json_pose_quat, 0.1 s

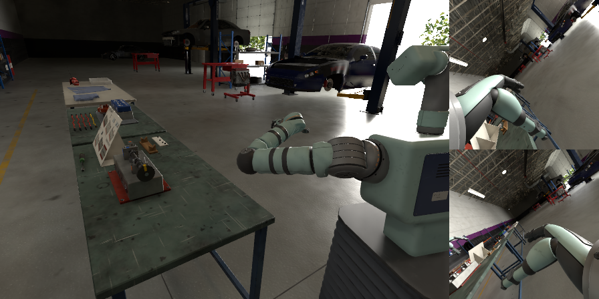R 403 -277 148, 21 98 -5, 98 -20 9, 81, tips 13 -10 103, 18 89 104, 3 90 105. L 589 199 279, 49 0 -87, -87 0 -49, 81, tips 13 10 103, 18 -90 104, 3 -89 105. Base. Camera -467 710 666, 90 -21 -38, -22 -98 2
{"right": {"position": [0.403, -0.277, 0.148], "rotation": [0.409, -0.542, -0.483, -0.554], "gripper": 0.081, "thumb": [0.013, -0.010, 0.103], "index": [0.018, 0.089, 0.104], "middle": [0.003, 0.090, 0.105]}, "left": {"position": [0.589, 0.199, 0.279], "rotation": [0.182, -0.684, 0.683, -0.180], "gripper": 0.081, "thumb": [0.013, 0.010, 0.103], "index": [0.018, -0.090, 0.104], "middle": [0.003, -0.089, 0.105]}, "base": [0.000, 0.000, 0.000]}

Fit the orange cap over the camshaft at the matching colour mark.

{"right": {"position": [0.402, -0.276, 0.149], "rotation": [0.408, -0.542, -0.483, -0.554]}, "left": {"position": [0.588, 0.200, 0.279], "index": [0.018, -0.089, 0.105]}, "base": [0.024, -0.031, 0.024]}
